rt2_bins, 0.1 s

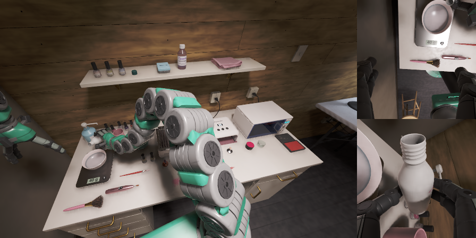R 678 206 879, 70 63 -33, 48 -7 87, 38, tips 0 -27 145, 12 27 146, -12 29 146. L 491 342 1062, 0 0 -100, -16 -99 0, 126, tips 0 75 145, 12 -74 147, -12 -74 147. Camera 27 -32 1498, 69 -28 -67, -38 -92 0

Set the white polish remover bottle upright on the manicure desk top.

0 128 128 128 128 128 128 209 128 128 128 128 128 128 128 128 128 128 128 128 128 128 128 0 128 128 128 128 128 128 128 128 128
